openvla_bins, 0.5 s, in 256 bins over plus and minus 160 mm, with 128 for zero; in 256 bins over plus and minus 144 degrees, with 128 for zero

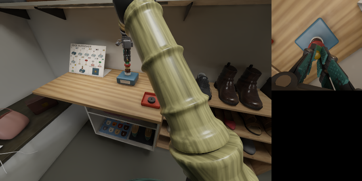R -71 -261 848, 1 81 59, -26 -57 78, 13. Head -27 36. Camera 501, 0 -81 -59

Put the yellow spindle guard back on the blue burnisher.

128 128 127 128 128 128 92 128 128
